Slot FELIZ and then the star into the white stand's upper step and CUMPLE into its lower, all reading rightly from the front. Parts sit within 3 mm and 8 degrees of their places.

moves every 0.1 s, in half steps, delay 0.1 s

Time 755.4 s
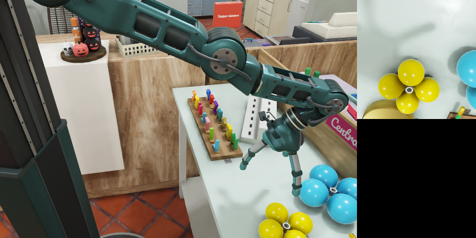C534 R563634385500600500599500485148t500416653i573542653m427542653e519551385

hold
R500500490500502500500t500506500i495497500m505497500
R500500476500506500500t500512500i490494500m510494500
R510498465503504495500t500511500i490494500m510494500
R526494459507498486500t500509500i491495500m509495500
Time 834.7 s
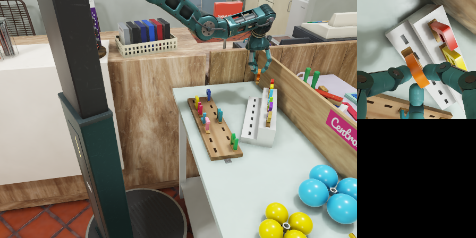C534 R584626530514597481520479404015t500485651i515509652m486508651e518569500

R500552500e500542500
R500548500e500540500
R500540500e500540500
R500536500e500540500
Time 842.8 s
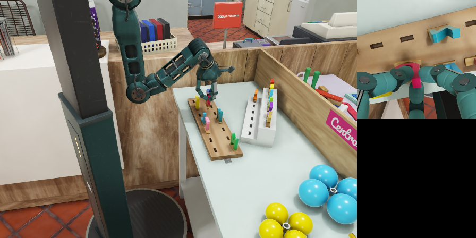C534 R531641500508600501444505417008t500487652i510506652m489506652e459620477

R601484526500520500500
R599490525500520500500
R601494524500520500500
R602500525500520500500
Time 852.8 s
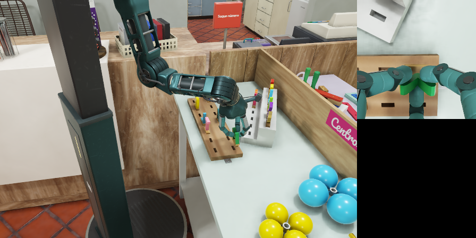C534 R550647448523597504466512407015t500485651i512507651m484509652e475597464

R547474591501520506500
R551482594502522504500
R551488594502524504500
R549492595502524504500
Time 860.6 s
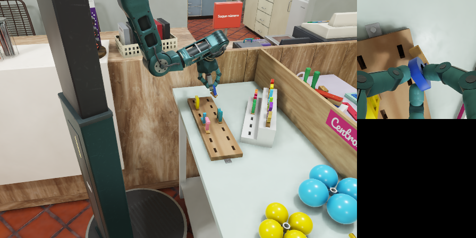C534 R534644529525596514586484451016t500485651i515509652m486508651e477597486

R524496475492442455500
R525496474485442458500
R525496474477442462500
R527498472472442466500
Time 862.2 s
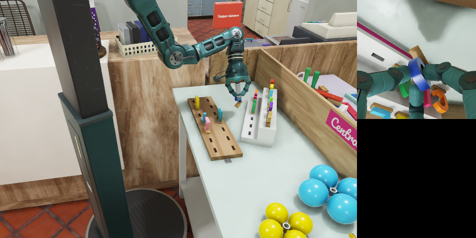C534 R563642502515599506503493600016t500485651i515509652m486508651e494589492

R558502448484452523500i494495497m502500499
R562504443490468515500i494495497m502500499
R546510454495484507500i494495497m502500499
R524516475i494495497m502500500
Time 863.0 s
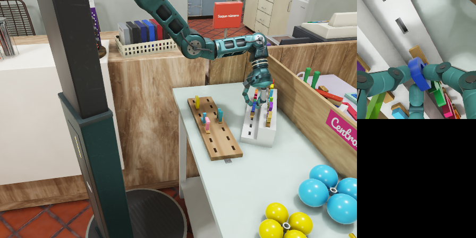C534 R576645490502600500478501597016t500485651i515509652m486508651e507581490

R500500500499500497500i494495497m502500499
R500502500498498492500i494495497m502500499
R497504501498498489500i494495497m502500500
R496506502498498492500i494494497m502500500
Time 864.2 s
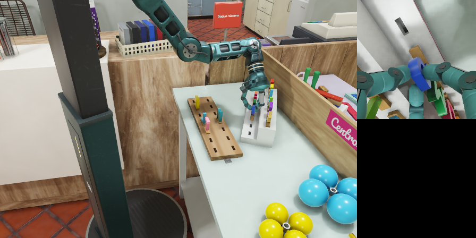C534 R575649490508600499476503597016t500485651i515509652m486508651e504584490

Ri495494497m502501500
Ri495494497m502501500
Ri495494497m503501499
Ri496496498m502501500
Rt500501500i499499499m501500500
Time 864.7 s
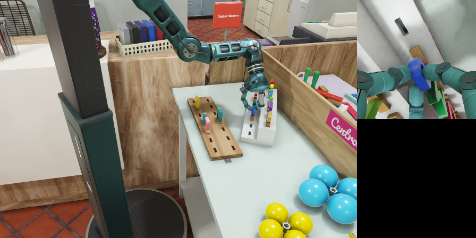C534 R575650490508600499476503597016t500485651i515509652m486508651e504584490

Rt500499500i501500500m499500500
Rt500498500i501501500m499501500
Rt500497500i501501500m498501500
Rt500497500i502501500m497502500
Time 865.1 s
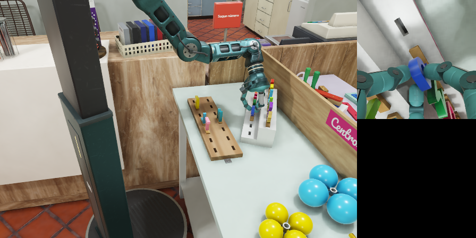C534 R575650490508600499476503597018t500484651i516509652m485508651e504584490

Rt500497500i503502500m496502500
Rt500497500
Rt500497501m498501501
Rt500497501m499501501
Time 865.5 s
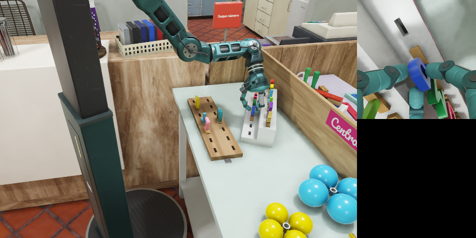C534 R575650490508600499476503597025t500480651i519511652m482511651e504584490

Rm499501501
R499498502
R497494501t500499500
R497482501
R494468498500498500500
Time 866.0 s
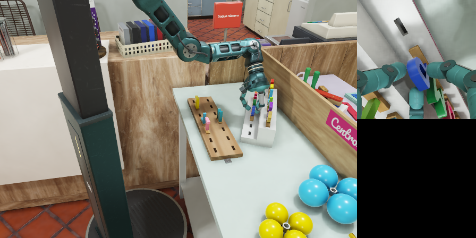C534 R575649490508600499476503597029t500477652i520511652m480511652e503584490

R473456496498488503500
R451452493497478508500
R434462490495472511500
R428478489495468511500
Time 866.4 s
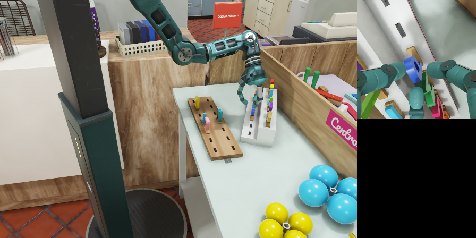C534 R570641490506600498468504595029t500477652i520511652m480511652e498588489

R428490489495466511500
R428498489495466511500
R429504490496466512500
R428508491496466512500
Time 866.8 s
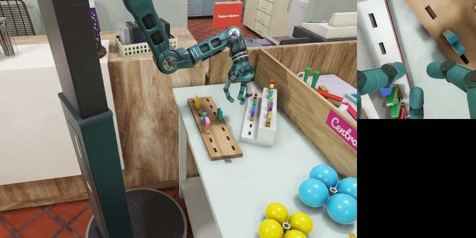C534 R552638487498600494443504582029t500477652i520511652m480511652e480596484

R426512490496468512500
R428516489498468513500
R428520489500468514500
R429526490500468514500
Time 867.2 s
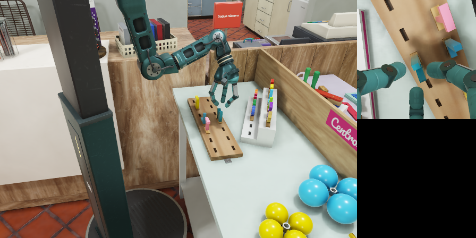C534 R538640485492599491427500568029t500477652i520511652m480511652e469598481

R436536490499470512500
R449544493500476510500
R469542496501486506500
R488532499
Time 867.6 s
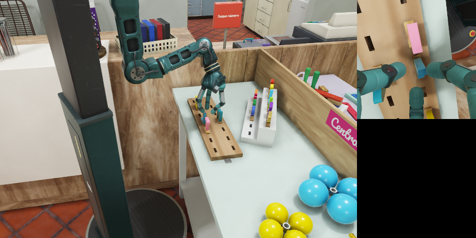C534 R524647482485598489414493551029t500477652i520511652m480511652e456599476

R500516500
hold
hold
R500500500
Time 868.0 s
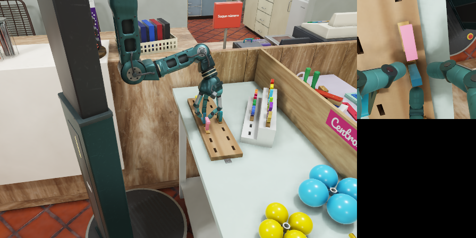C534 R523651482485598488413492549029t500477652i520511652m480511652e454599476

Rt500502500i498499500m502499500
Rt500505500i496498500m504498500
hold
Rt500505500i496498500m504497500
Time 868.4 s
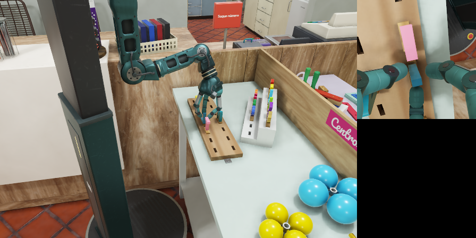C534 R523651482485598489413492549024t500480652i518510652m483510653e454599476

Rt500505500i496498500m504497500
Rt500505500i496498500m504497500
Rt500505500i496498500m505497500
Rt500504500i496497500m505497500
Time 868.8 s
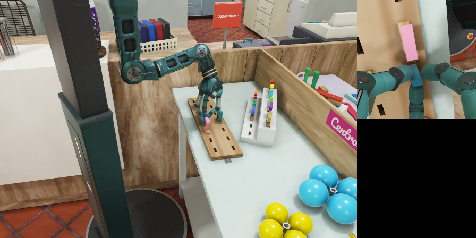C534 R523651482485598489413492549013t500486652i513508652m487507653e454599476

Rt500501499i498499499m502499499
Rt500504497i494496496m506496496
Rt500508495i490494493m511494492
Rt500509495i489493493m512493492
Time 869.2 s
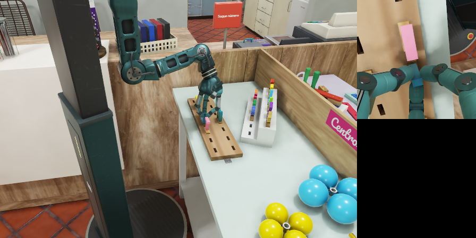C534 R523651482485598489413492549009t500487652i511506652m489506652e454599476

Ri490494494m511493493
R500496500t500505498i494496497m507496496
R500488500
R500474500
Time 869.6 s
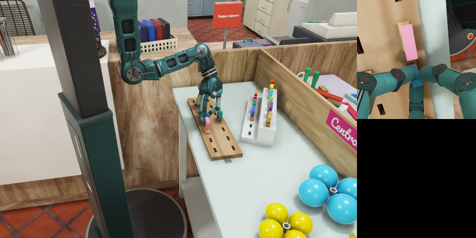C534 R523651482485598489413492549009t500488652i511506651m489506652e454599476

R502460501500502500500m508495496
R507436500498516496500
R516422499496534492500
R523434499499552484500
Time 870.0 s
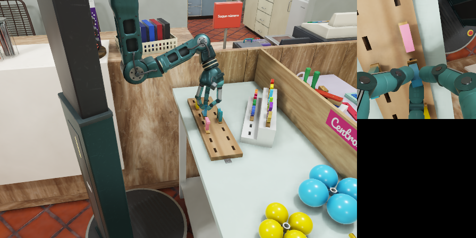C534 R525638482487599489420496559009t500487652i511506651m489506652e459599477

R527458499500564478500t500507497i492495496m509494495
R528476498504568473500t500508496i491494495m510493494
R528486498507568469500t500509496m511493494
R526490498512566465500i491494495m511492494
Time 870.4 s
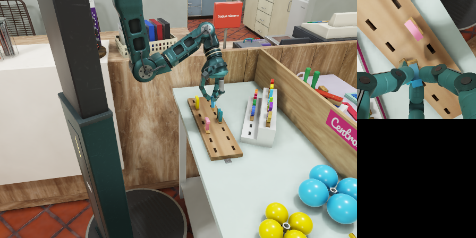C534 R530632482500600495452505587008t500488652i511506651m489506652e464599479

R524494497517562465500m511492493
R524498497522560464500t500507497i493495496m509493495
R524500500525560464500t500505497i495496497m507494495
R524502500528560463500m507494495
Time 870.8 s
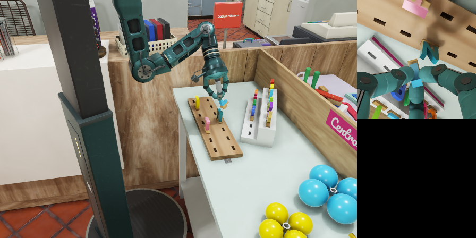C534 R536630482526597503497498600008t500488652i511506651m489506652e463599479

R526502498531558466500t500506497m507494495
R526504498534558468500m507494496
R526504498535560471500i495496497m507494496
R527506499538560477500m507494496
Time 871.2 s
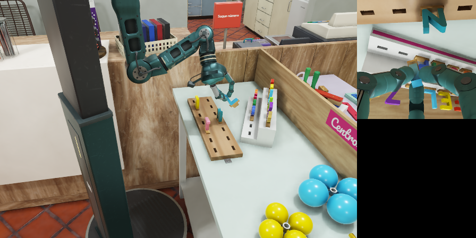C534 R543631482553584507540467586009t500488652i511506651m489506652e460599477

R530508499540558481500m507494495
R533508498540558484500i495496497m507494495
R533510498541558490500i495496497m507494495
R533510498541558494500t500507497i494496496m508493495
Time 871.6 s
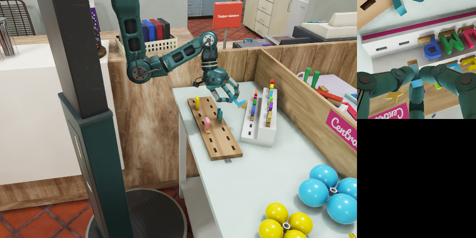C534 R550633482565576505565441548009t500488652i511506651m489506652e462599477

R532510500541558497500i492495496m509492495
R532510500543558501500t500509496i491494495m511491494
R533512498543558505500m511491494
R533512498541558511500i492494495m510491493
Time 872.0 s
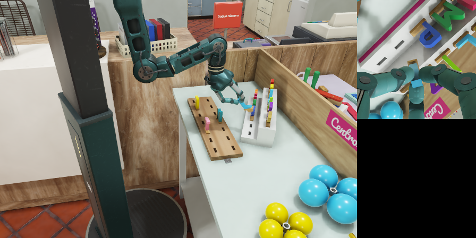C534 R556635482566575500575434503008t500488652i510506651m489506652e467599477

R534512500539558515500i492494495m510491493
R534512500538558519500m510491493
R533514498536558525500m510491493
R531514497533558530500m510491493
